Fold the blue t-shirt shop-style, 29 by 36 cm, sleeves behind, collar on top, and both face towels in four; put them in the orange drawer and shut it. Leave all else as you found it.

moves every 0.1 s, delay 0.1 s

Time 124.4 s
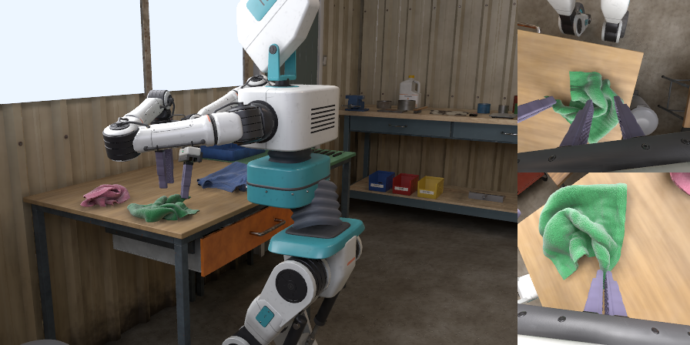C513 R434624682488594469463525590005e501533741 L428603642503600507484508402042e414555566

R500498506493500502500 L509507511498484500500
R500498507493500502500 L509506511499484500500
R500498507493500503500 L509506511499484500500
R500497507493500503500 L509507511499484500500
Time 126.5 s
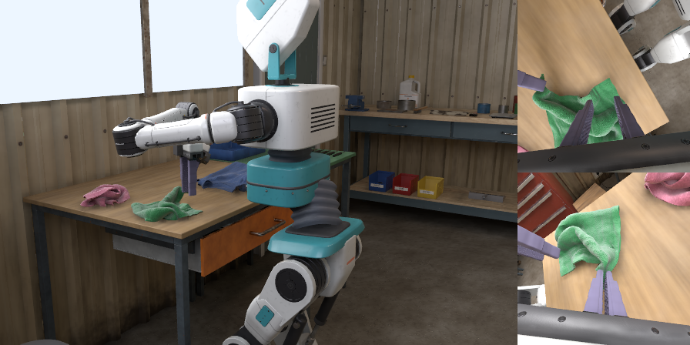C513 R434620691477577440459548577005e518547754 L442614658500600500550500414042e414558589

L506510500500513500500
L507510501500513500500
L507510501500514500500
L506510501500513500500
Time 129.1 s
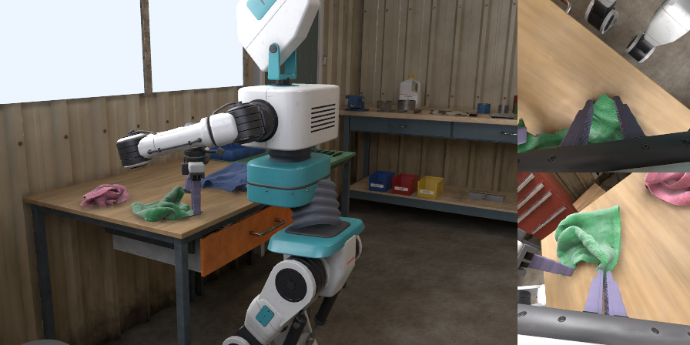C513 R434620691477577440459548577005e518547754 L447630658499600500523500403039e416565590

L500504500500500500496
hold
L501504499500500500497
hold
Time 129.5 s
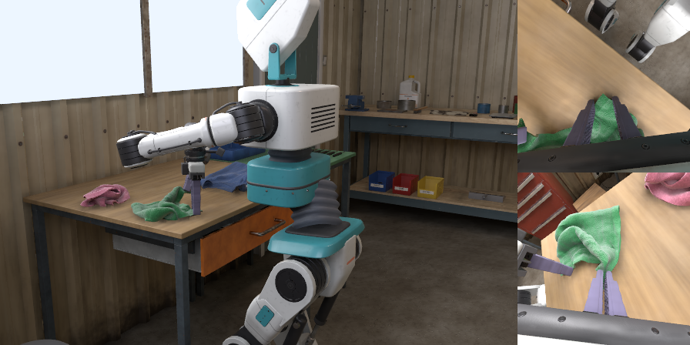C513 R434620691477577440459548577005e518547754 L447630658499600500523500403033e416565590

L501505500500500499496
hold
L501504500500500499496
hold
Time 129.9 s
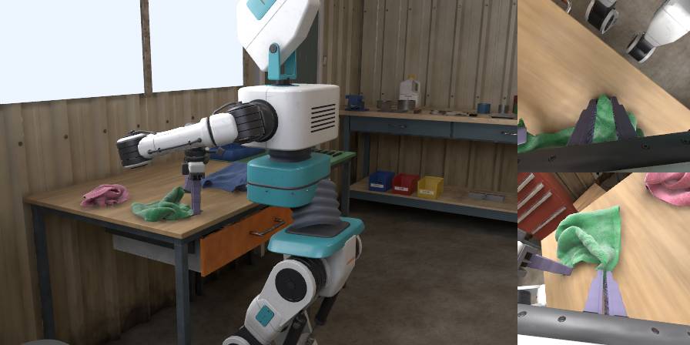C513 R434620691477577440459548577005e518547754 L447630658499600500523500403026e416565590

L501504500500500500497
hold
L501504500500501499496
L502504500
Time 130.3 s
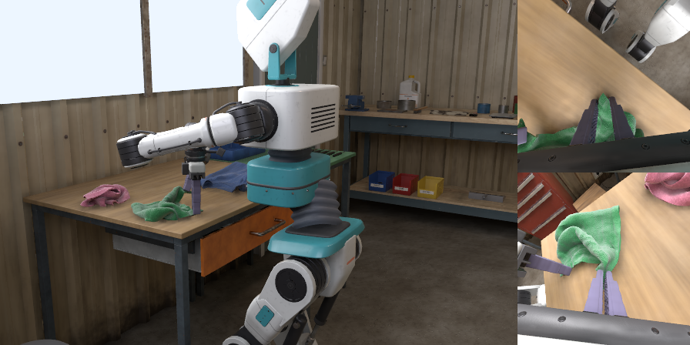C513 R434620691477577440459548577005e518547754 L447630658499600500523500403020e416565590

L502504499500500500496
hold
L501504500500500499497
hold
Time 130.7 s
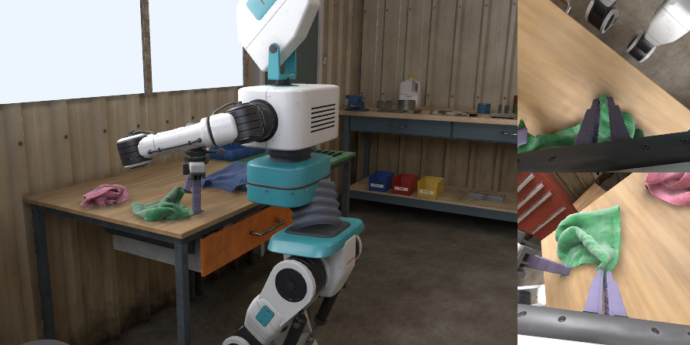C513 R434620691477577440459548577005e518547754 L447630658499600500523501403014e416565590

L501504500500500499496
hold
L502504500500500500495
L502504500500500500495
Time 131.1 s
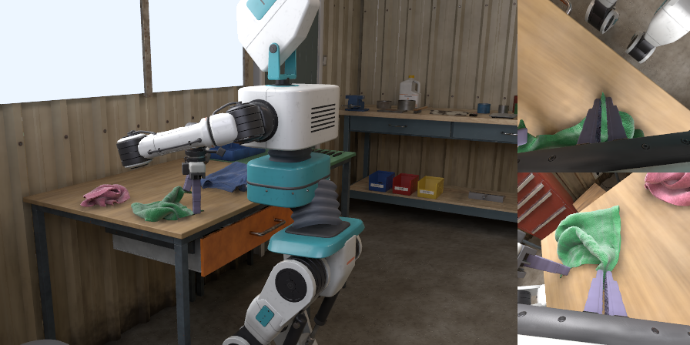C513 R434620691477577440459548577005e518547754 L448630658499600500523501403005e416565590

hold
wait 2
L501504500500500499490
hold
hold
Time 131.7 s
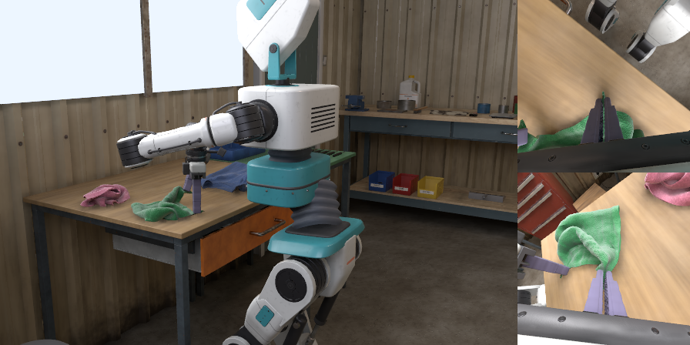C513 R434620691477577440459548577005e518547754 L448630658499600500523501403004e416565591

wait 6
R501495501501499499500 L501495498500503499500
R503490501503499499500 L500486497500506498500
R504489501504499499500 L499481497500507498500
R505489501504500499500 L499479497499508499500
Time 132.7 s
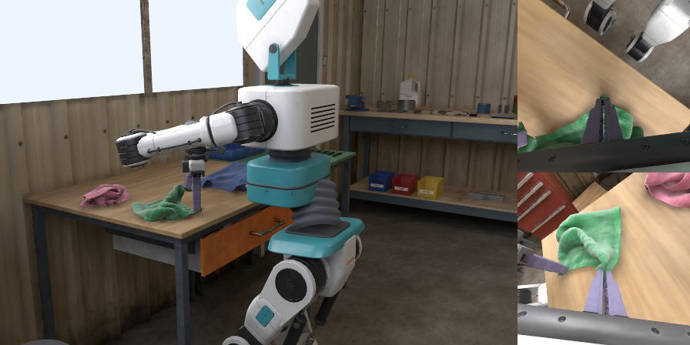C513 R434617692478579443458546579005e518544754 L448626657500600501517501402004e415563589

R506488500504500499500 L497481494499511500500
R507487498505501499500 L496483490500513500500
R507487497505501499500 L496484489500514500500
R507487497505501500500 L495484489500515500500
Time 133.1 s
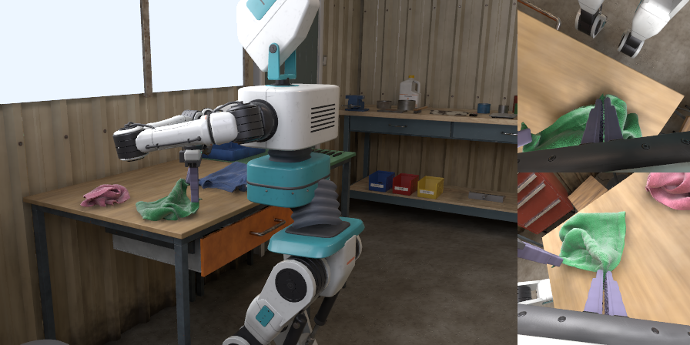C513 R437612691479583449460541582005e519537754 L446617654501600500500500400003e414558586

R508487498505501500500 L495485489499515500500
R508486498505501499500 L495485489499515500500
R508486497505502499500e503480497 L495484490500515500500
R507487497505502500500 L495484490500515500500
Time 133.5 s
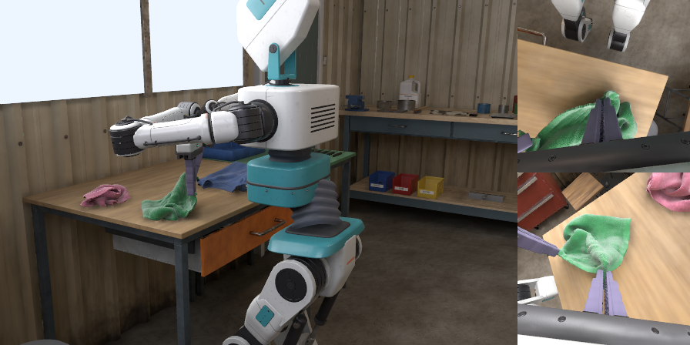C513 R441606690479587455462534586005e521530753 L444610649501600500477500403003e413554582

R507487497505501500500 L495485489500515500500
R508486497505501499500 L495485489500515500500
R509485495505502499500 L495483488501515501500e500485486
R509483493505502499500 L495481488502515501500e500478481
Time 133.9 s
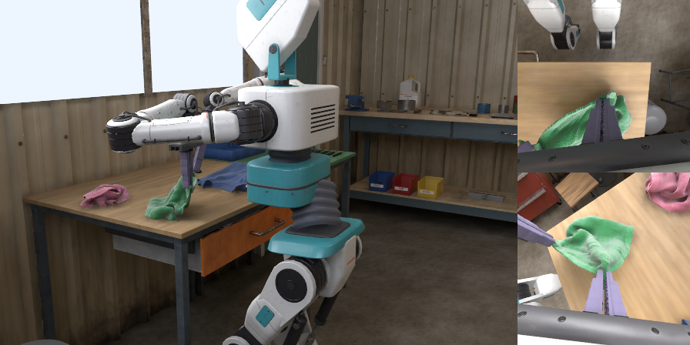C513 R444600689478590463464528589005e522522752 L442604645500600500455500411003e413550576

R510482492505502499500 L495480488503516501500e503480480
R509482491505502499500 L494480488503516502500e502490480
R509483492506501499500 L494480487503516502500e504494482
R510483492506501499500 L495480487502516502500e503494481
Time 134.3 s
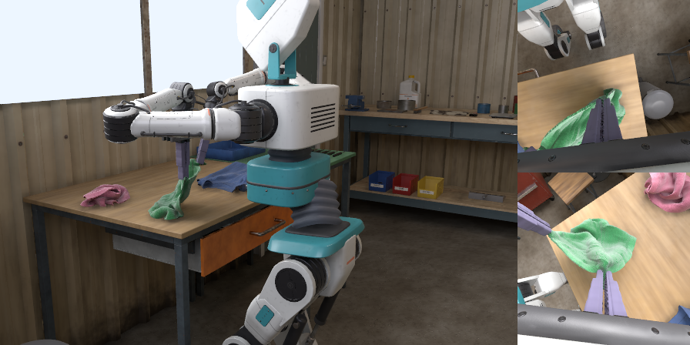C513 R448592685478593470467521592005e522513748 L439594639498600505435503424002e414544567

R510482492505502499500 L495480487502516502500e504494482
R509481492505502499500 L494480488503515502500e505494479
R509482491505502499500 L494480488503515502500
R509482491505502499500 L495480488503515502500
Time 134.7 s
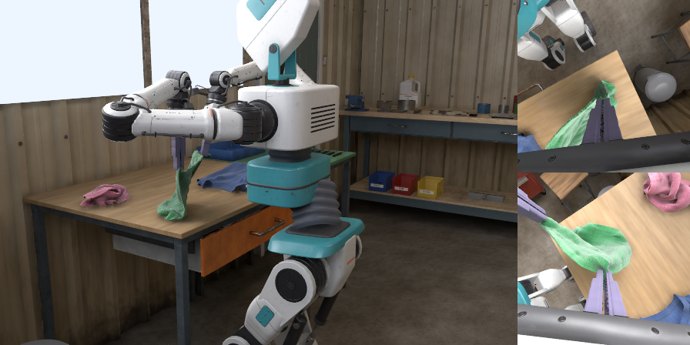C513 R452584682478595479470514594005e523506744 L437585634497599510419503442002e416541558

R510481491505502499500 L497480489502513501500
R510480489504501499500 L499479490501510501500
R510479489504501499500 L499479491501509502500
R510479489504502499500 L499479491502509502500
